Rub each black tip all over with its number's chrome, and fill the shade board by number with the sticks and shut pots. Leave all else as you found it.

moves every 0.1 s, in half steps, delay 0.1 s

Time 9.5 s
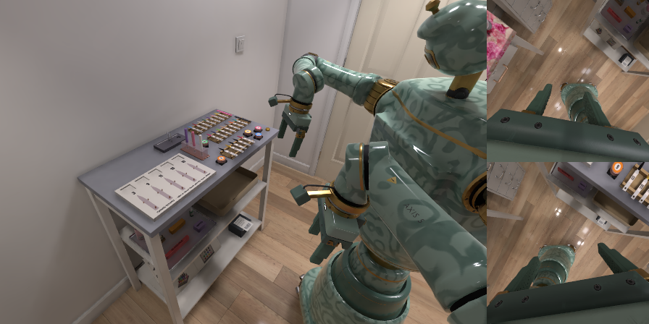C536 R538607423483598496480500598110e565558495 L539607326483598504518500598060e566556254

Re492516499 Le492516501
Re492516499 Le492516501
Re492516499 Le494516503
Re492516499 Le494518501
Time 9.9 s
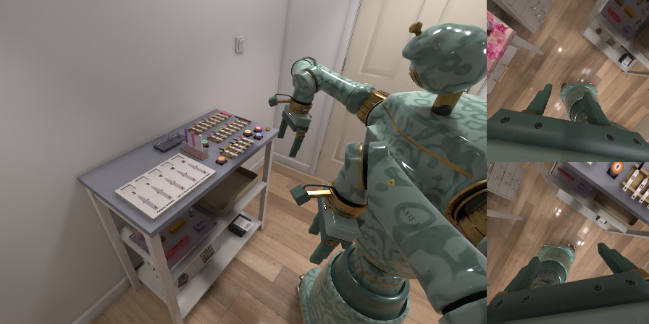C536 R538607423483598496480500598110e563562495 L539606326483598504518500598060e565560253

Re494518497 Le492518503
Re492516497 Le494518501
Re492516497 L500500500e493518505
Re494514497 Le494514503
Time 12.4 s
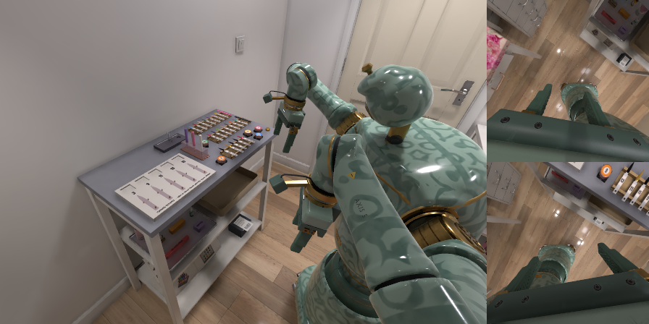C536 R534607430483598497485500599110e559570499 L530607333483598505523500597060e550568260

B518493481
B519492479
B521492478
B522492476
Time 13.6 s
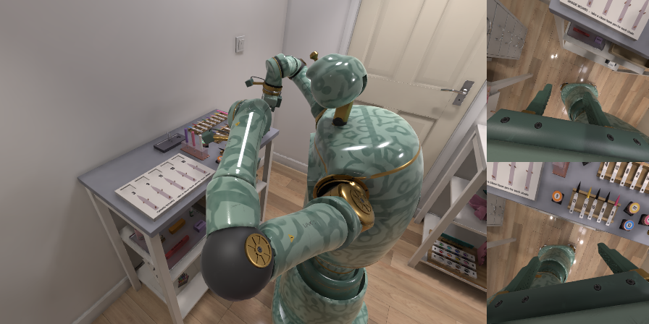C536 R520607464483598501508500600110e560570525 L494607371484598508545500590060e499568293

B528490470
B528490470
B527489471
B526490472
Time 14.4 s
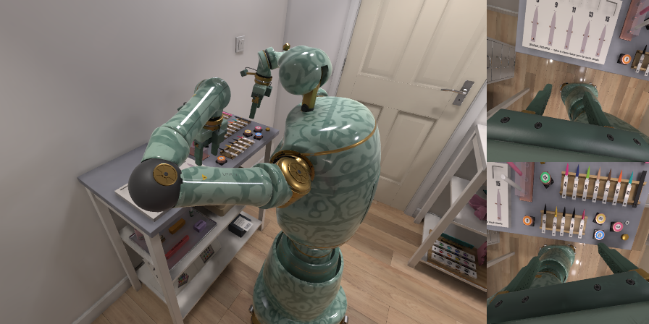C536 R514607492483598504525500597110e564570546 L472607405486598511559500580060e464568328

B522491476
B521492477
B521493478
B519493480
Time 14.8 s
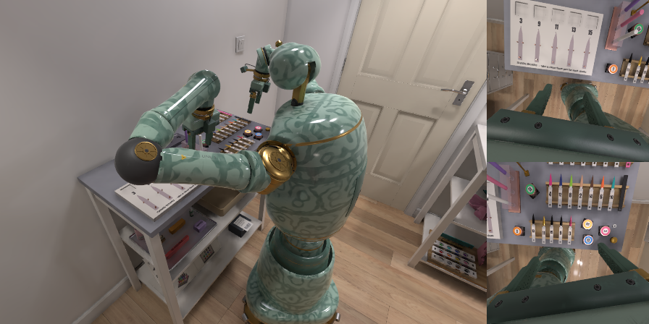C536 R514607504483598506532500595110e567570554 L466607420487598512565500576060e451568344

B517494482
B515494484
B514495485
B512496487
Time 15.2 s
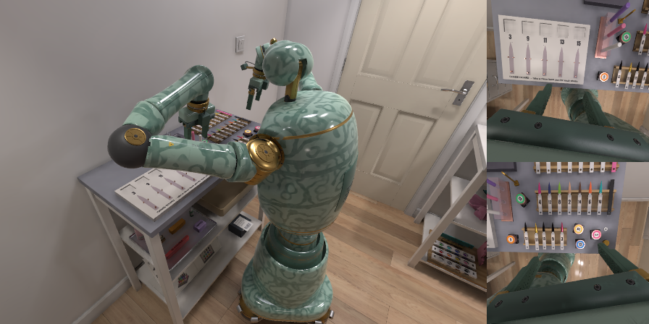C536 R513607513484598507537500593110e570570560 L461607431487598513569500572060e442568357

B510497489
B508497492
B506498494
B504498496
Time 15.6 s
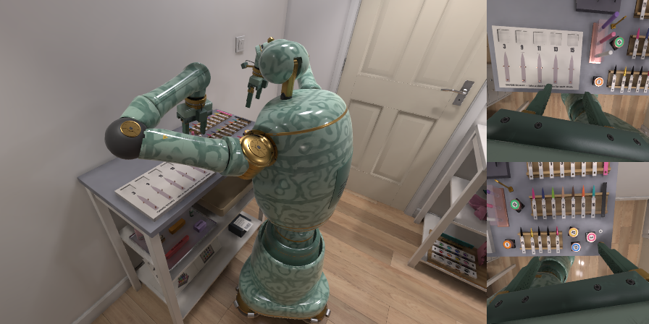C536 R513607518484598507540500592110e572570564 L459607438488598513571500570060e437568365

hold
hold
hold
hold
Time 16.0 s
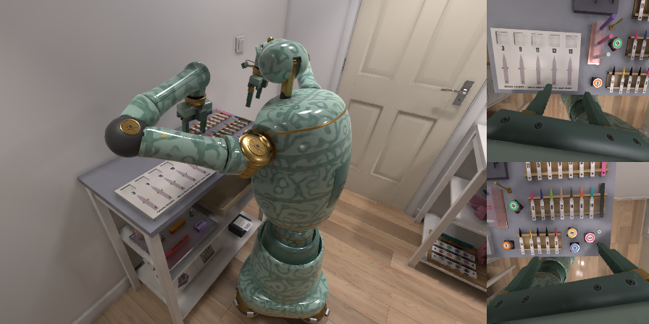C536 R514607519484598507540500592110e572570565 L458607439488598513572500570060e436568367

hold
hold
R487518473500504498460 L472516499498500498490
R472540449497506494460 L439534499496500496500
R460552434497508492460 L417546497495500494500
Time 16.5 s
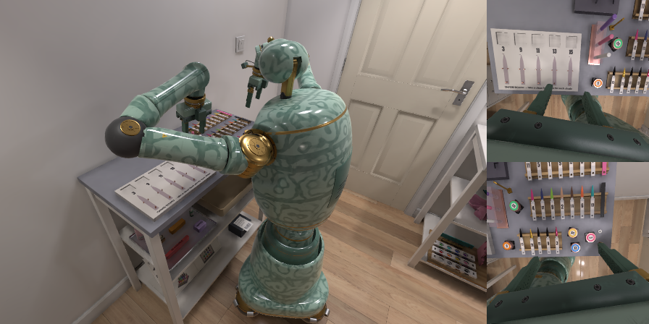C536 R513608517484599507541500591103e569569564 L456608439488599512572500570050e436570367

R458556428495510493460 L411550500493500495500
R459558424495510493460 L413548500493500495500
R459558424495508493489e395516466 L413548500493500495500e496522498
R457558424495508493500e399524461 L409550498496500496500e491542507
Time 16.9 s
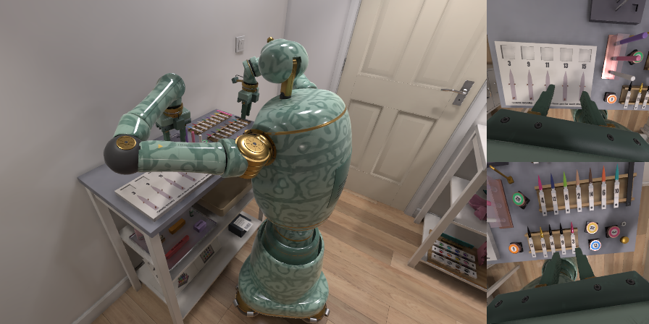C536 R504620502491599505547499588029e548568559 L438618439493599508572500570050e434580365

R457556424493510495500e408526456 L409550498496500496500
R457558424493510495500e414530451 L411552498493500495500
R460556428495510494500e420538449 L413546500494500497500
R467552439495508494500 L424540501496500498500
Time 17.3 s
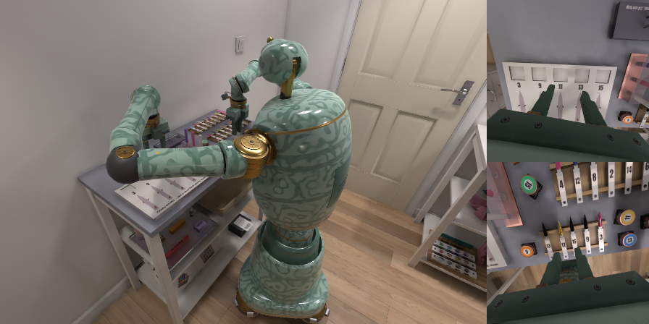C536 R494633486497600502553499585027e528574550 L418630439498600503571499570050e431588367

R477546454496506496500 L440534501498500498500
R487528477 L466518502
hold
R502500498 L502496500500500502500
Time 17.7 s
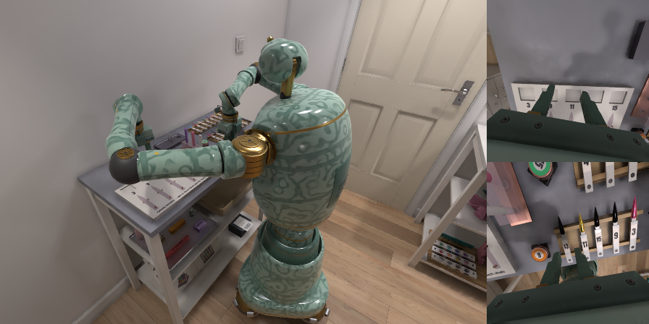C536 R489643476501600500557499582027e517580542 L405637439501600500571499570050e430592372

L502498500
R500502500
R500520500
R500538498
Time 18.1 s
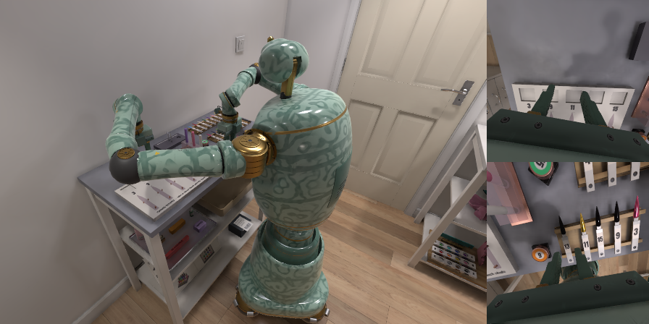C536 R489643476500600500557500582027e517581542 L405637439500600500571500570050e430592372

R502538498
R502528498
R502514498
R500504500
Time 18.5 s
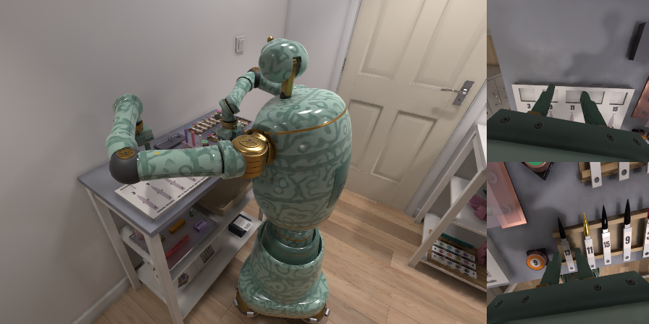C536 R489651476500600500557500582027e516586542 L405637439500600500571500570050e430592372

hold
R502498500500500500473
R502498500
hold
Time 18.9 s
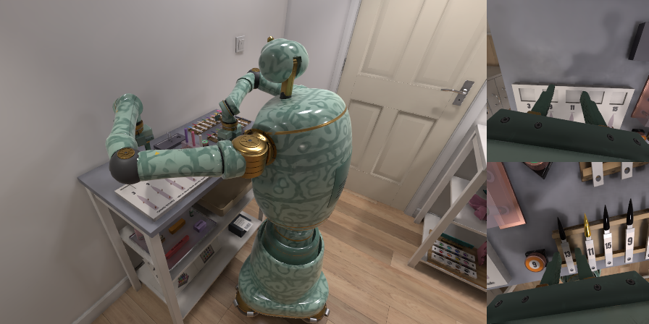C536 R489651476500600500557500582025e516586542 L405637439500600500571500570050e430592372

hold
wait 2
R500484500
R500468500
R500446500e506466499
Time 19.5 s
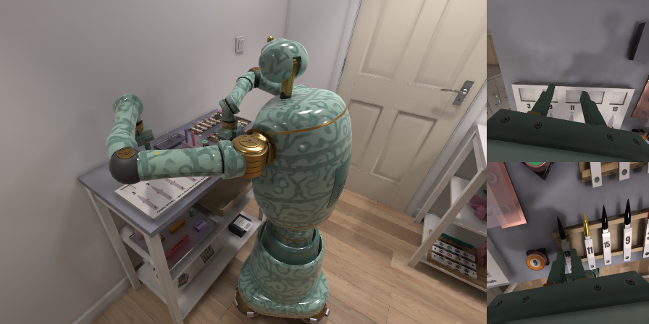C536 R488649476500600500557500582012e516585542 L405637439500600500571500570050e430592372

R502430498
R502416498
R502410498
R502418500
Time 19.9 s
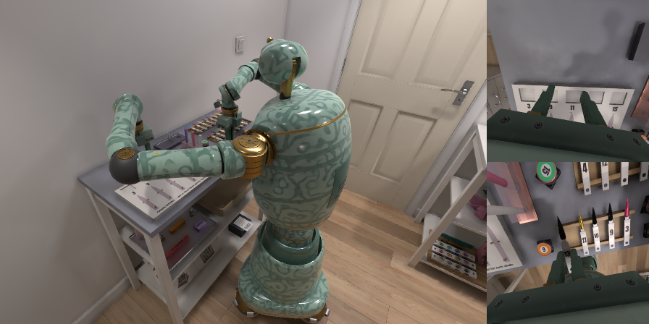C536 R488633476500600500557500582012e518575542 L405637439500600500571500570050e430593372

R500434500e513462492
R500462500e506486499
Re504492500
hold
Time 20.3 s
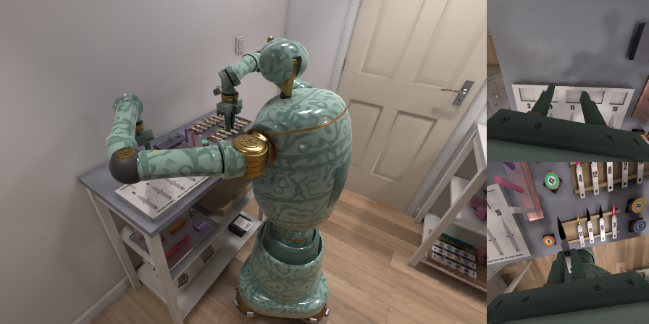C536 R489622476500600500557500582012e521566540 L405637439500600500571500570050e430592372

hold
hold
B500504500
B499512500
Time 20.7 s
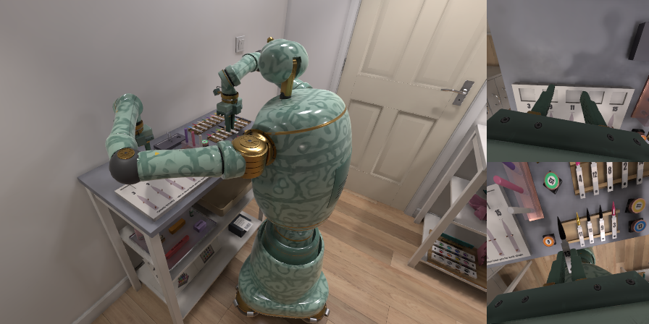C536 R489622476500600500557500582012e522566540 L405637439500600500571500570050e430593372

B498521500
B498530500
B498537500
B497543500
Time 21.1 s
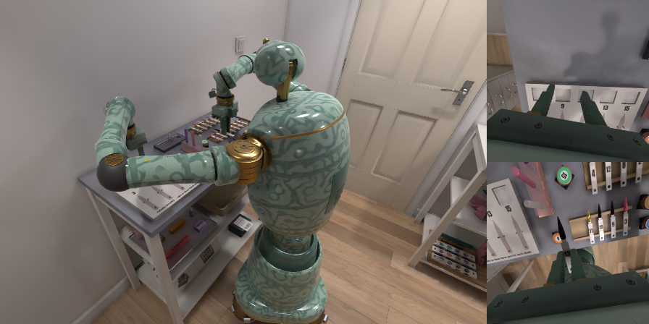C536 R483622467500600500557500582012e517566533 L400637430500600500571500570050e425592364

B497548500
B497552500
B496554500
B496556500
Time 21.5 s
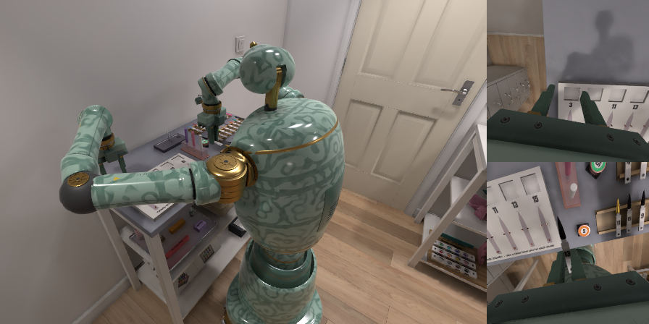C536 R472622449500600500557500582012e507566516 L389637412500600500571500570050e415592347

B496555500
B497554500
B497550500
B497546501
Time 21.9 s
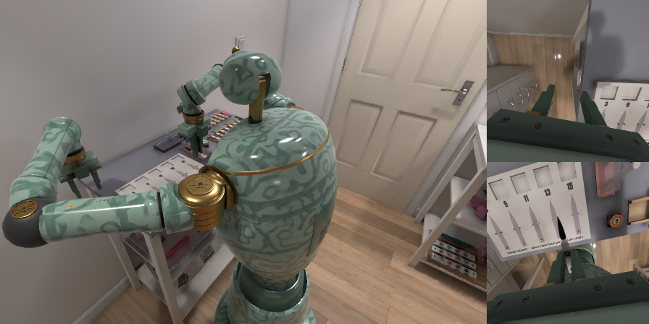C536 R460622428500600500557500582012e495566495 L376637391500600501571500570050e403593326

B497541500
B498534500
B498527500
B499518500
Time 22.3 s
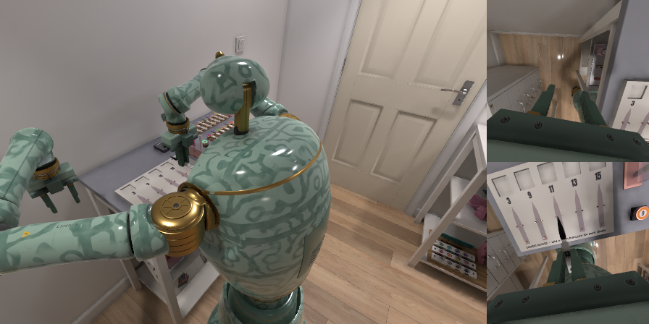C536 R451622414500600500557500582012e485566479 L368637377500600501571500570050e393593311

B499509500
hold
hold
hold
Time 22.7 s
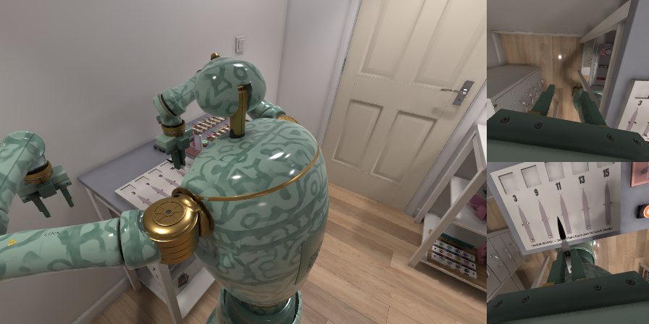C536 R450622411500600500557500582012e483566475 L366637374500600500571500570050e391593306

hold
hold
hold
R500520520
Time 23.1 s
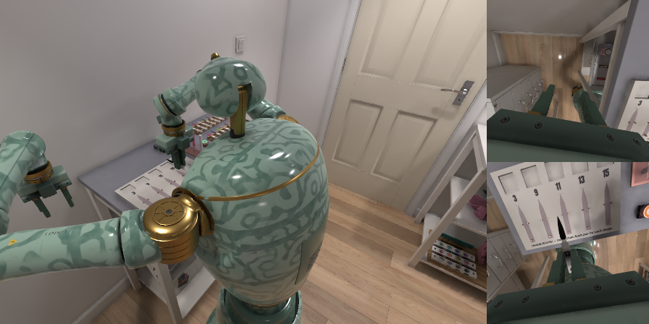C536 R450622411500600500557500582012e483566475 L366637374500600500571500570050e391593306

R501544542
R500558556
R499562561
R499564563
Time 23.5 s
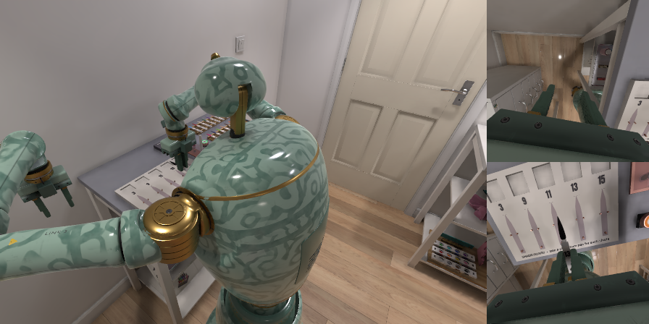C536 R449632420500600500557500582012e485572481 L366637374500600500571500570050e391593306

R501564560e531564543
R501558544
R501548522
R501528506
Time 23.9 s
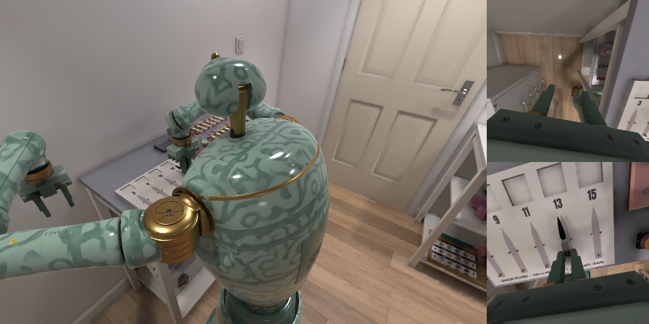C536 R449645431500600500557500582012e491585489 L366637374500600500571500570050e391592306

hold
hold
hold
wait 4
R502502500
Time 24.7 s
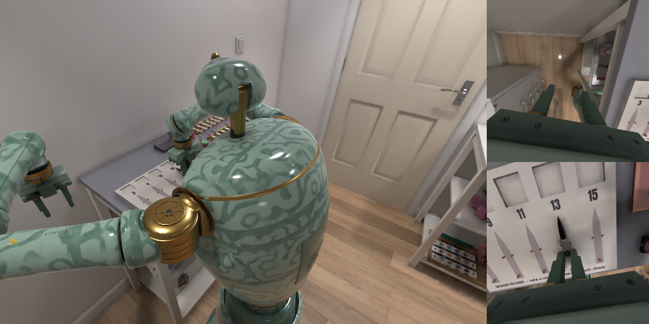C536 R449647432500600500557500582012e491588490 L366637374500600500571500570050e391592306

R502508500
R502514500
R502516500
hold
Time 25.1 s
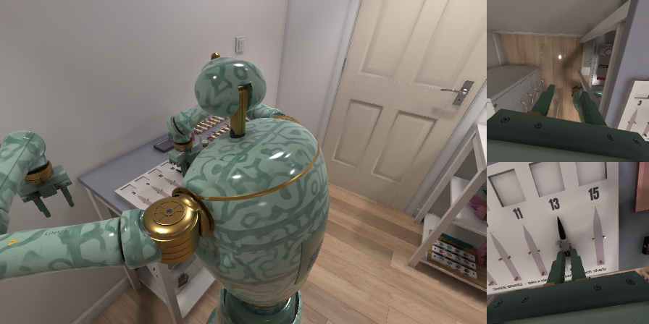C536 R449650432500600500557500582012e491589490 L366637374500600500571500570050e391592306

hold
hold
R500502498500500500512
hold
R500502498
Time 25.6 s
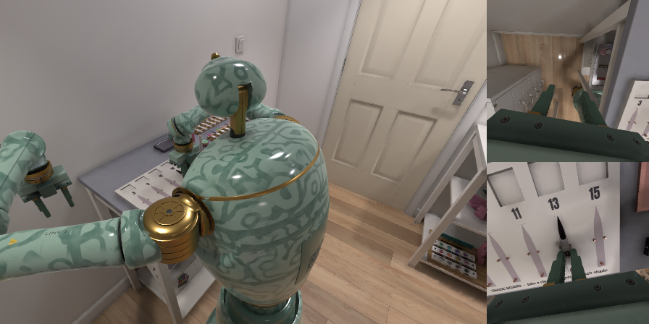C536 R450650432500600500557500582022e491590490 L366637374500600500571500570050e391592306

hold
R500492500
R500474500
R509458507
